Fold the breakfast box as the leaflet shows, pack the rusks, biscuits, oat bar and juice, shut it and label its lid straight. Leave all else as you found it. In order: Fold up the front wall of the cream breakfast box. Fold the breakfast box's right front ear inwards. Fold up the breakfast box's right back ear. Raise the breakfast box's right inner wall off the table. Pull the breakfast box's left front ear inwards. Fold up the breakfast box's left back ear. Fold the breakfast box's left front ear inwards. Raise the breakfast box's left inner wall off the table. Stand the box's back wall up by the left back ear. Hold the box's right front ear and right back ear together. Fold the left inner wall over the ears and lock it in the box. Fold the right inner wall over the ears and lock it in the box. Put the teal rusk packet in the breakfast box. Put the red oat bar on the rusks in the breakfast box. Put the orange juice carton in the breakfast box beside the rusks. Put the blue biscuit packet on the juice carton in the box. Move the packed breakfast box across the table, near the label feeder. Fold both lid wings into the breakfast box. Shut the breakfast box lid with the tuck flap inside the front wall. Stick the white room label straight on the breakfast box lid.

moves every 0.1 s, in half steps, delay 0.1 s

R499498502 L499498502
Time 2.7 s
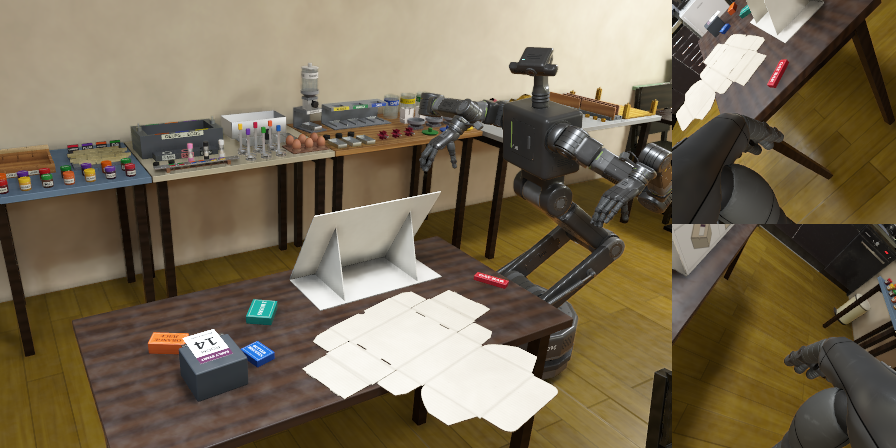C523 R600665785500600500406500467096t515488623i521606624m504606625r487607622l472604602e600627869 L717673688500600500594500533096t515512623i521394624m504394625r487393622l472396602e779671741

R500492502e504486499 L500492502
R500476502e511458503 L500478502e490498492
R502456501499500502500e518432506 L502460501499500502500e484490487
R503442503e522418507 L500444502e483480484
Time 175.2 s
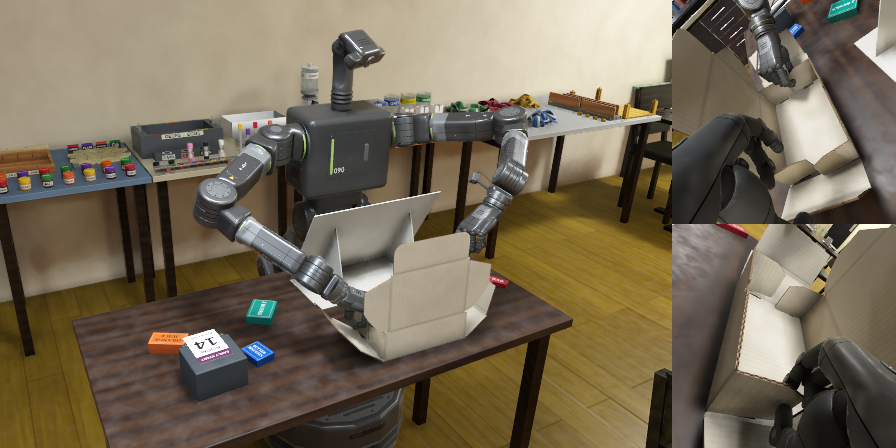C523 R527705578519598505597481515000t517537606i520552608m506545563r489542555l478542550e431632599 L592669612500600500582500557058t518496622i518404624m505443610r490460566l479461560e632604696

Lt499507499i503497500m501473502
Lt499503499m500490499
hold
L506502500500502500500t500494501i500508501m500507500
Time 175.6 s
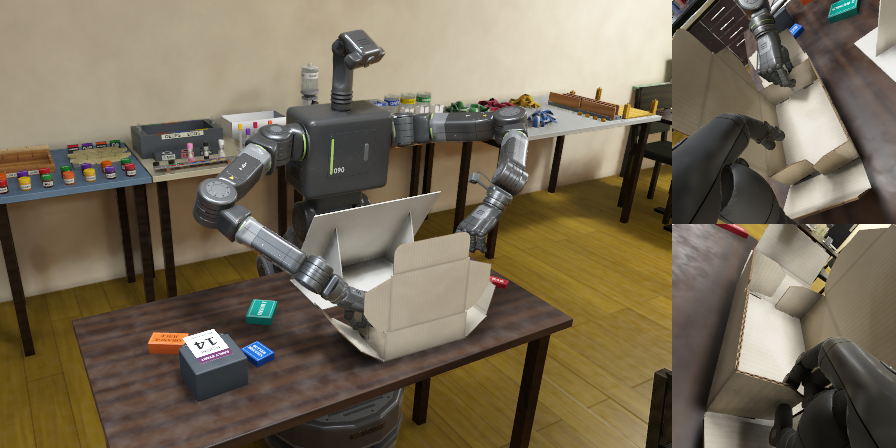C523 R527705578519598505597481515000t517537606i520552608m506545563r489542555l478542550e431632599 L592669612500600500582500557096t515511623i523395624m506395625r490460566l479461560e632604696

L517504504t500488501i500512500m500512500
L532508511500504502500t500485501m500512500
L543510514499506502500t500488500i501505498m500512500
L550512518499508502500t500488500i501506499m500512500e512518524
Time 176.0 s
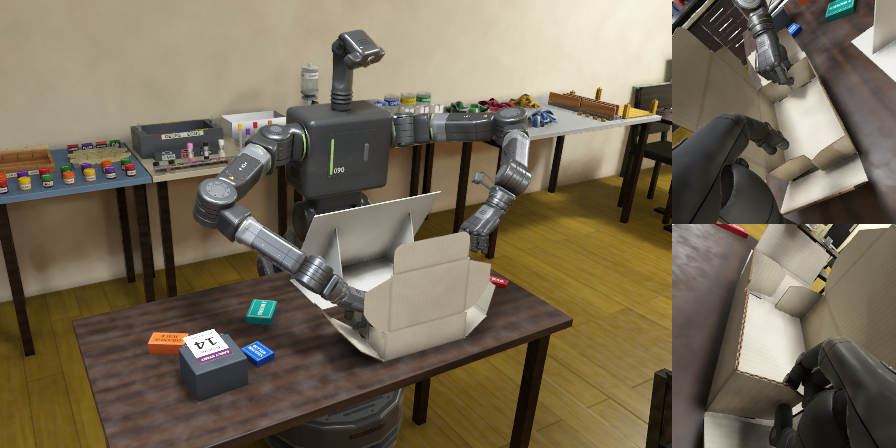C523 R527705578519598505597481515000t517537606i520552608m506545563r489542555l478542550e431632599 L595669613500600500583500556079t515500624i523408626m506405625r490460566l479461560e633605697

L557514521499510502500t500488500i500511500m500512500e510512524
L559518522500510502500t500495500i500512500m500506500e510520522
L557520523499508504500t500496500i500506500m500505500e510522522
L548534519500506506500t500497500i500504500m500504500
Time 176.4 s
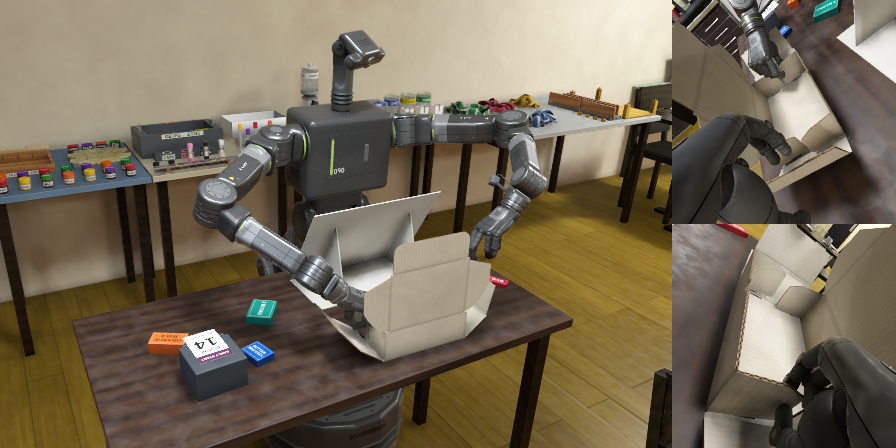C523 R527705578518598505597481515000t517537606i520552608m506545563r489542555l478542550e431632599 L605671618498600498586502551053t515487624i524418625m506419625r490460566l479461560e636608702

L534546512496504509500t500501500i500501500m501500500
L522558505494502510500t500492499i500506500m500504499r500500499l500500499
L513564503494502510500t500499500i500501500m500501500r500499500l500501500
L506564500495500512500t500492499i500503499m500504499l500500499
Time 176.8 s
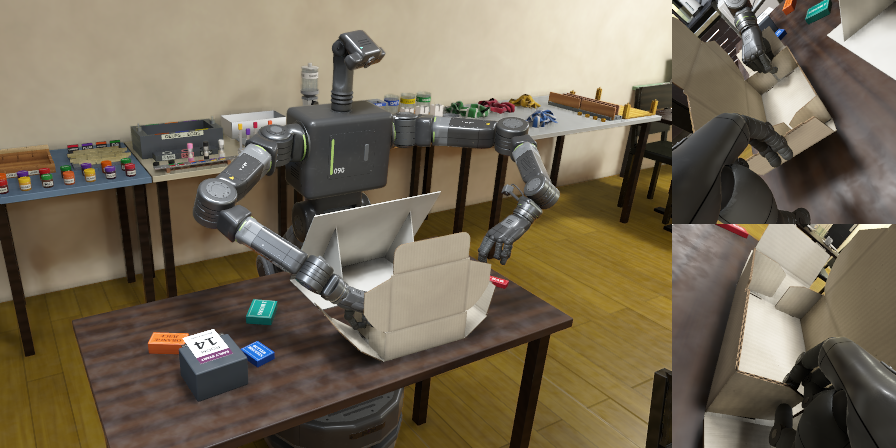C523 R527705578518598505597481515000t517537606i520552608m506545563r489542555l478542550e431632599 L613680621492600496587509548048t515485624i524423625m506421625r490460566l478461559e637615706

L504560499495500512500t500502500i500498500m500499500r500500501l501500501e498538499
L494546493493500512500
L480530486493500512500
L469516483495500512500e495532497
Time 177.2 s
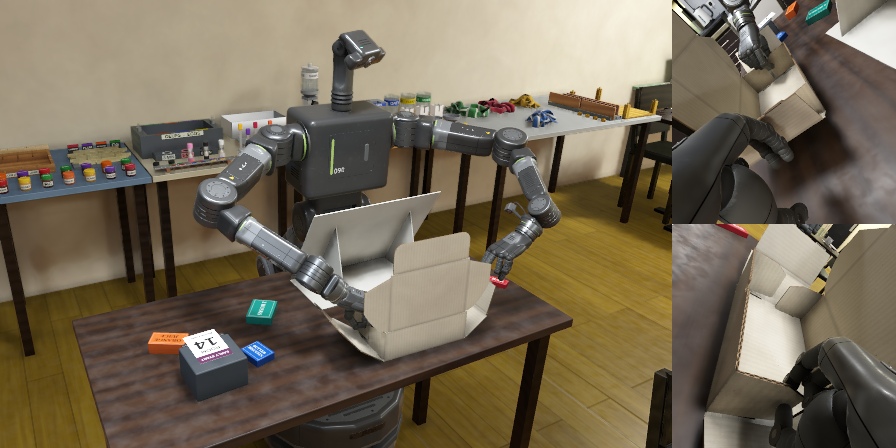C523 R527705578518598505597481515000t517537606i520552608m506545563r489542555l478542550e431632599 L613691622485598492586518547044t515482624i524423625m506423625r490460566l479461560e637623705

L466502482496500507500e497524495
L468494481
L468488479
L468488481
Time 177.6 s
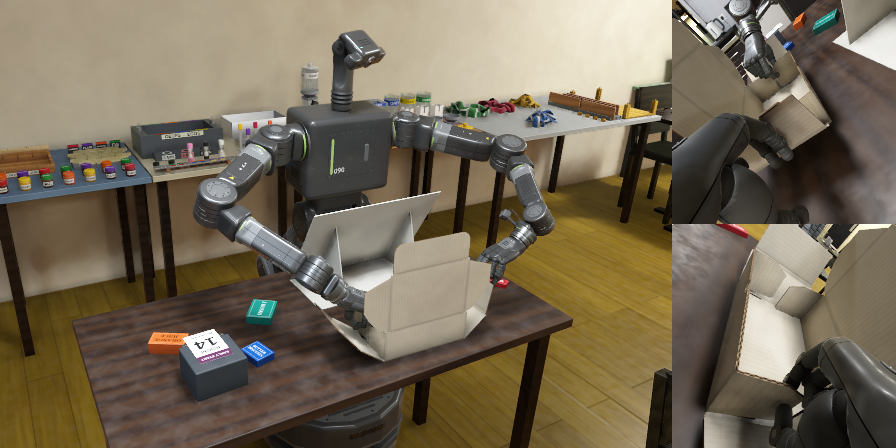C523 R527705578518598505597481515000t517537606i520552608m506545563r489542555l478542550e431632599 L607692619479597488585524546046t515484624i524423625m506422625r490460566l479461560e636628704

L471490483
L473492484
L475492484
L478492485
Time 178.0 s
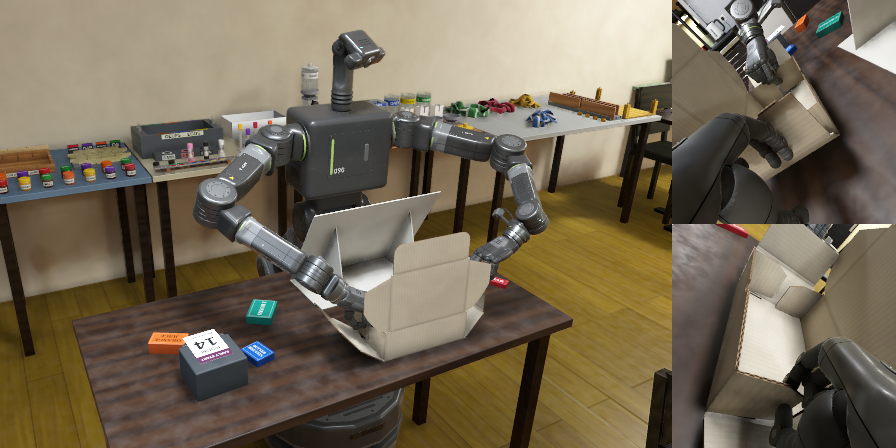C523 R527705578518598505597481515000t517537606i520552608m506545563r489542555l478542550e431632599 L601690616479597488585524546046t515484624i524423625m506422625r490460566l479461560e635627702

L480494485
L484496487
Lm500500501
hold
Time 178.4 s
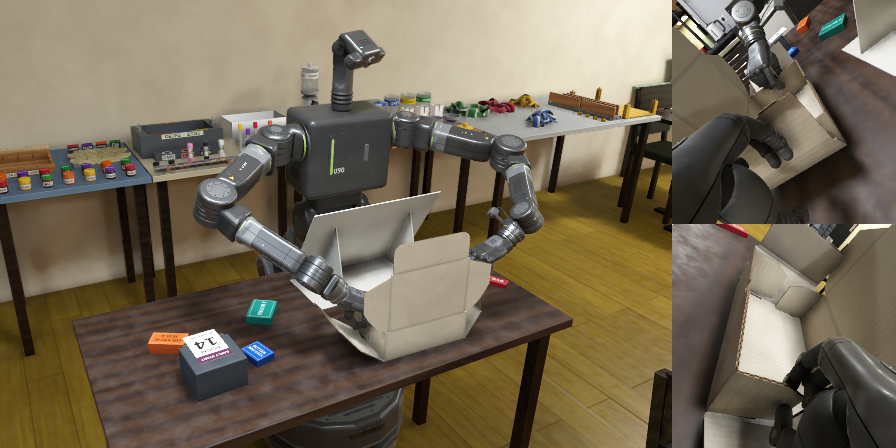C523 R527705578519598505597481515000t517537606i520552608m506545563r489542555l478542550e431632599 L597689614479597488585524546046t515484624i524423625m506422625r490460566l479461560e635627700

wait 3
L501502496
L500504494
hold
L499502494
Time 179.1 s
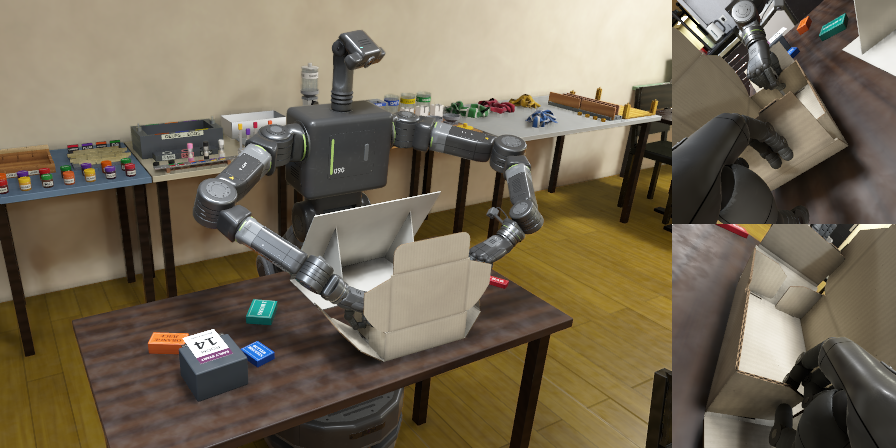C523 R527705578518598505597481515000t517537606i520552608m506545563r489542555l478542550e431632599 L597689613479597488585524546046t515484624i524423625m506423626r490460566l479461560e635627700

hold
Lm500499499
hold
R492534500507502504500 L489496490
R492534500505502503500 L473492482
R492536500503502503500 L461490475e491490473
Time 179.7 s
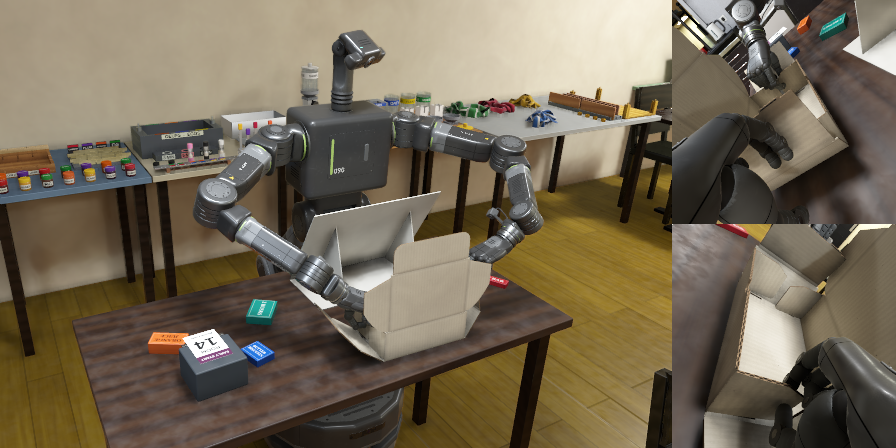C523 R527705578519598505597481515000t517537606i520552608m506545563r489542555l478542550e431632599 L596689613479597488585524546046t515484624i524423625m506423625r490460566l479461560e634627700

R492536500503500503500 L456492474e491490471
R492538500503500503500 L459494475m500499501e489492474
R492538500502500501500 L459498475e489498474
R492538500502502501500 L465502478e490500476
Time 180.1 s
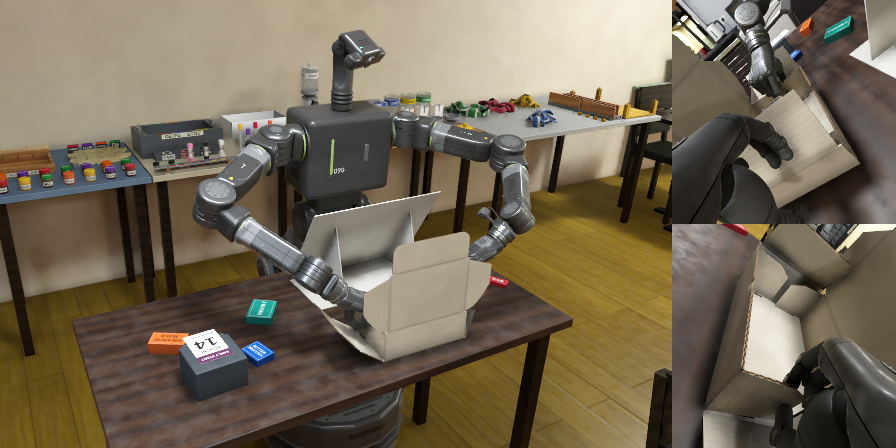C523 R527705578520598502597480515000t517537606i520552608m506545562r489542554l478542550e430633599 L589687609479597489585524546046t515484624i524423625m506423625r490460566l479461560e633625695

R490538501502502501500 L471510483e491504480
R490538501 L478514485
R490538501505500505500 L481518488501500498500
L485522489503500497500i500496500
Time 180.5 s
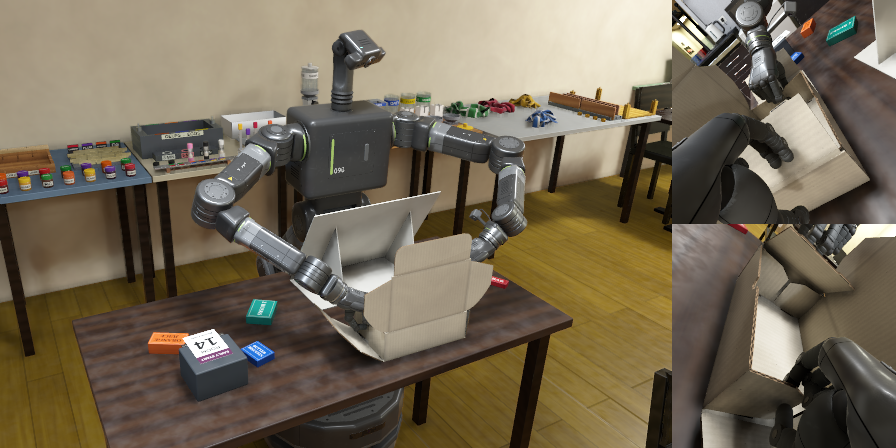C523 R527706578522598498596479516000t517537606i520552609m506546563r489543555l478542550e430633600 L583688606479597488585524546045t515484624i524425625m506423625r490460566l479461560e631626691

L489524490505502495500i500496501
L492522494i500495501m501498500
L497516495
Lm501498501
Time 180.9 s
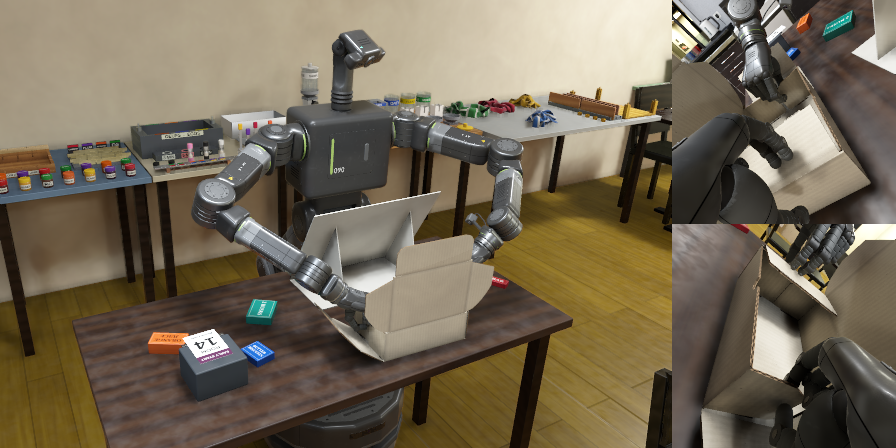C523 R527706578522598498596479517000t517537606i520552609m506546563r489543555l478542550e430633600 L581691605481598490586521546047t515484624i523422626m506423625r490460566l479461560e629626688

hold
hold
L500518498503500495500i500501500m500498502
L499528496504500493500i500502500
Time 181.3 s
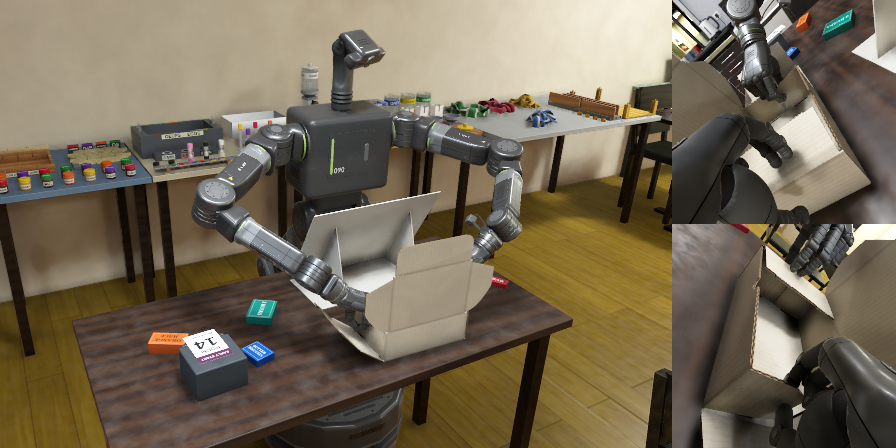C523 R527706578522598498596479517000t517537606i520552609m506546563r489543555l478542550e430633600 L581691604481598490586522546047t515484624i523420626m507423624r490460566l479461560e629627688

L497538495508500490500
L494540493509500487500
L492542494512500482500
L497540495513500478500m499501500e480478464
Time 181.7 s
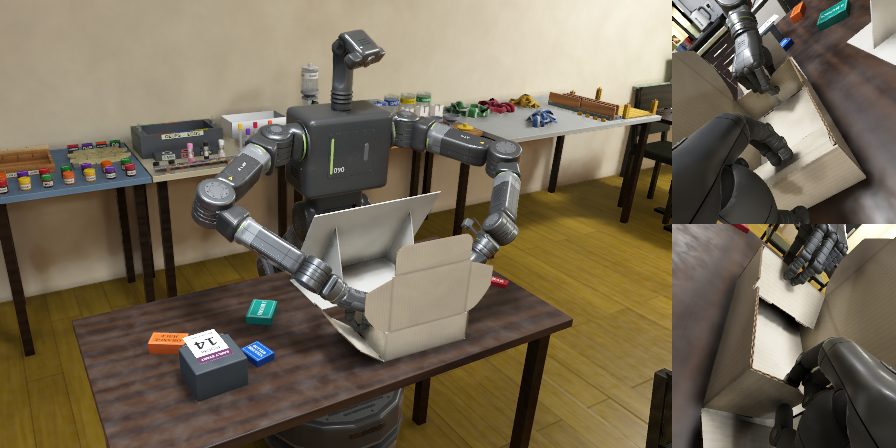C523 R527706578522598498596479517000t517537606i520552609m506546563r489543555l478542550e430633600 L580696604486599492587516547048t515484624i523422626m507420626r490460566l479461560e628627685

L506530499513500476500m499501500e484470469
L515518502511500479500i500501500m499502500e488470478
L517508504509500485500
Li500502499
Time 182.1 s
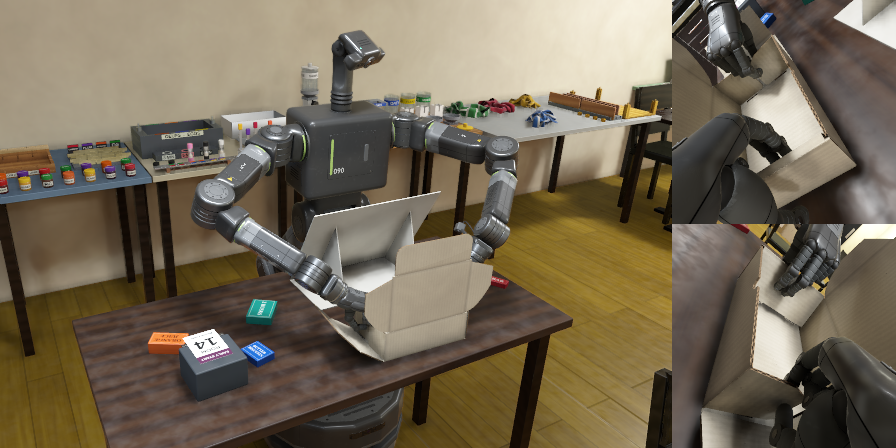C523 R527706577522598498596479517000t517537605i520552609m506546563r489543555l478542550e430633599 L580700604499600499588501547048t515484624i524421626m506420626r490460566l479461560e625622680

Lm500503499
hold
Li500503500m500504499
R490536501t503515492i503486489m500499501l501499501 Lt500496500i500500501m500502499
R490534501t504519488i504482485 L505510497m500501499
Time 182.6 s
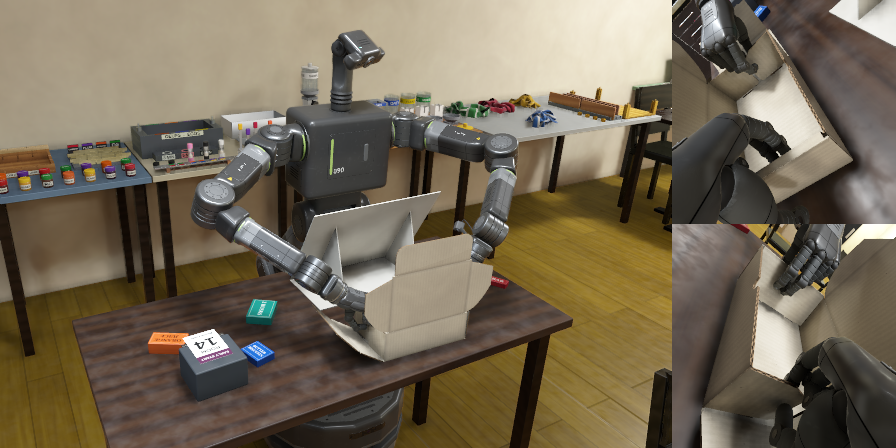C523 R527706577522598498596479517000t517537605i520552609m506546562r489543555l478542550e430633599 L580700604502600501588498547048t515484624i524421625m506420626r490460566l479461560e624621679

R490530501 L503510495503500497500t500496500
R492528502t504520487i505481484 L503508495t500496501i500501500m500501500
R492526502 L503508495t500497500
R492524502l500501500 L501508496503498497500t500497500
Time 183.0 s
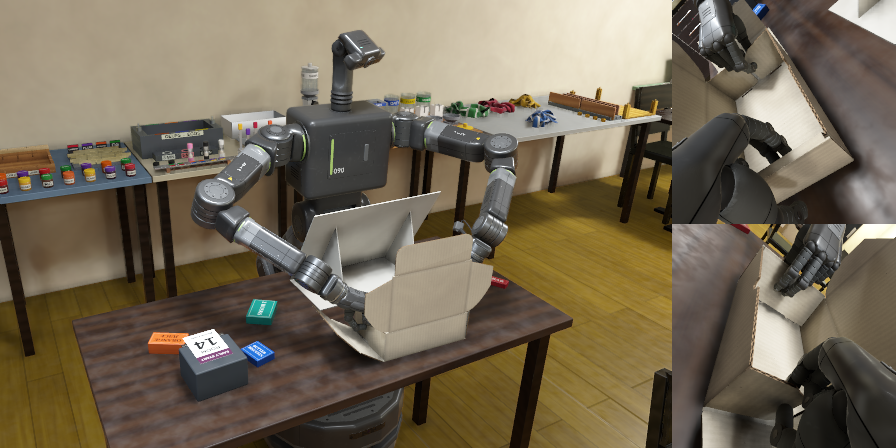C523 R527706578521598498596479517000t516537606i519552609m506545562r489543555l478541551e430633599 L580701604503600501588496547044t515479625i524420626m506420625r490460565l479461560e624621678

R492522502 L500508498t500496500
L498508499503500497500
L498508499t500497500
L498506499503500497500t499496500
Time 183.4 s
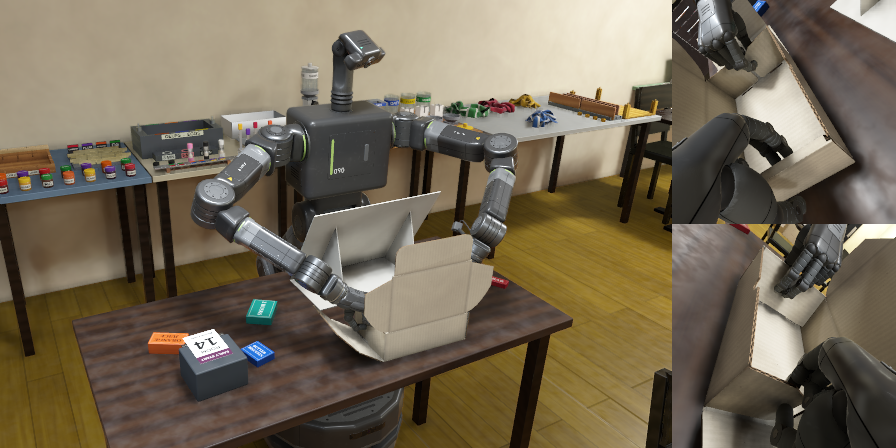C523 R527706578521598499596480517000t516538606i519552609m506545562r489543556l478542551e430633599 L580701603505600502588495547039t516475625i524421626m506420625r490460565l479461560e623620678

L498506499
L498506499503500497500t500496500
L498506499t500496500
L498506499503500497500
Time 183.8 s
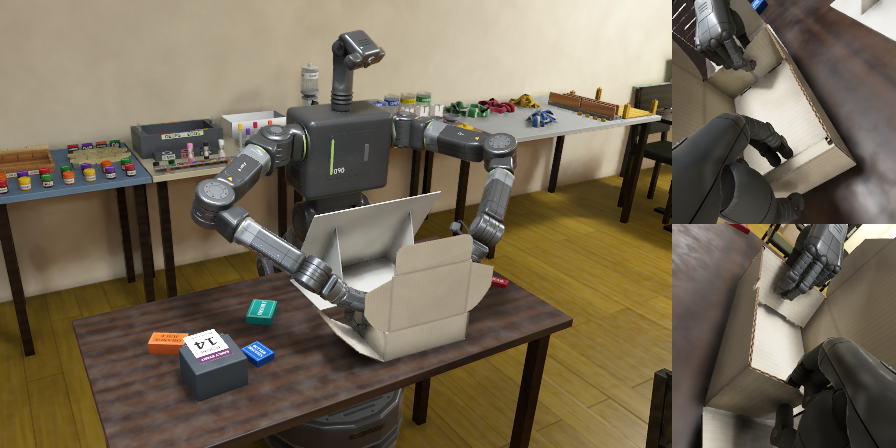C523 R527706578521598499596480517000t516538606i519552609m506545562r489543556l478542551e430633599 L579701603506600503588493547035t515471625i524421626m506420625r490460565l479461560e622620676

L498506499t500497500m500499500
L498504499503500497500t500496500
L498504499
L498504499503500497500t500496500
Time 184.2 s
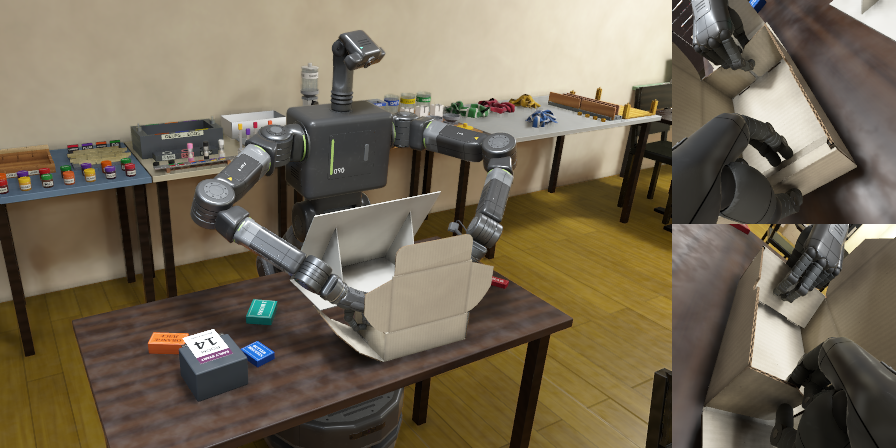C523 R527706578521598499596480517000t516538606i519552609m506545562r489543556l478542551e430633599 L578701603507600504588492547031t515467625i524421626m506420625r490460565l479461560e621619675

L498504499t501494497i500505499m500504499l500500499
L497504497501500498500t502480492i499512498m500511498r500499498l500500498
Lt504468484i498518496m500517495r500500497l500500497
Lt505465482i498517497m499515496r500500497
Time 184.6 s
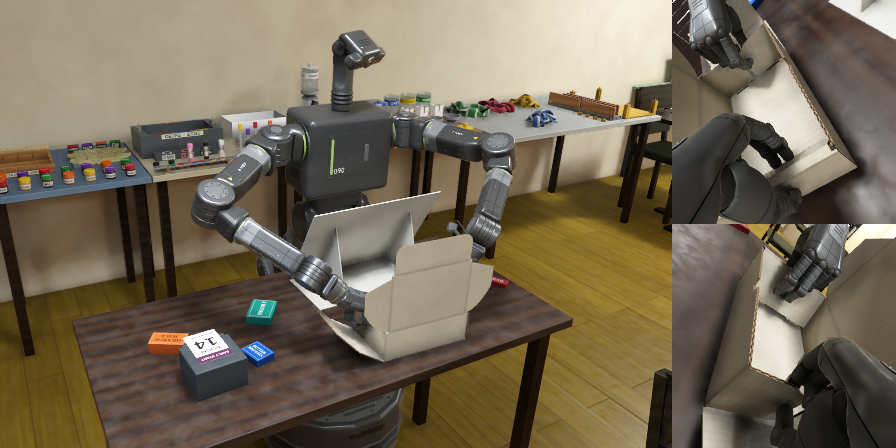C523 R527706577521598499596480517000t516537606i519552609m506545562r489543555l478542551e430633599 L578701602509599505588490547023t515465624i524427625m506426624r490459564l479461559e620619674

Lt505465482i499512497r500500497l501500497
L496500499
Li499508498m500505499r500499497l501499498
Ll500500498
